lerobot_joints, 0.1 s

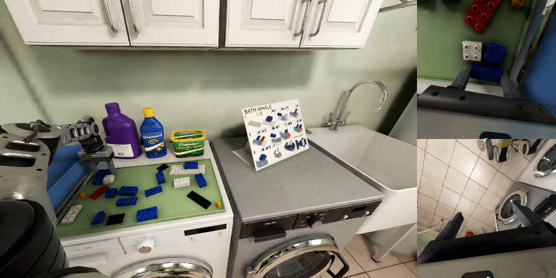R joints -10 107 31 135 -64 92 -129, 279 -292 1087, 0 0 -100, 0 100 0, 110. L joints 83 81 -116 34 118 -71 -12, 266 742 877, 0 0 -100, -64 77 0, 62. Torso joints 432. Base. Head 36 29. Camera 114 54 1333, 71 52 -48, 59 -81 0
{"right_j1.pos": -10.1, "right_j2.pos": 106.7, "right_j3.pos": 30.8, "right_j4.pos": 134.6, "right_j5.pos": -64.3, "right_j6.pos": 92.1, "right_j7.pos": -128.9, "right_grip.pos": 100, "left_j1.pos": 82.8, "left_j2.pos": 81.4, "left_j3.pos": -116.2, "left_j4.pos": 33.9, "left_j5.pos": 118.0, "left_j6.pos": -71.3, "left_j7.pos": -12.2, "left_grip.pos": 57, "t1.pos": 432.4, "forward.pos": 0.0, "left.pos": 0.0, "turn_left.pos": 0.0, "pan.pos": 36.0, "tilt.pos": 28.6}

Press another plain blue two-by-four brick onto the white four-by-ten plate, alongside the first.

{"right_j1.pos": -10.0, "right_j2.pos": 106.5, "right_j3.pos": 30.7, "right_j4.pos": 134.7, "right_j5.pos": -64.4, "right_j6.pos": 92.3, "right_j7.pos": -128.8, "right_grip.pos": 100, "left_j1.pos": 88.7, "left_j2.pos": 84.0, "left_j3.pos": -114.5, "left_j4.pos": 37.4, "left_j5.pos": 110.8, "left_j6.pos": -74.6, "left_j7.pos": -9.6, "left_grip.pos": 48, "t1.pos": 432.4, "forward.pos": 0.0, "left.pos": 0.0, "turn_left.pos": 0.0, "pan.pos": 35.9, "tilt.pos": 28.6}
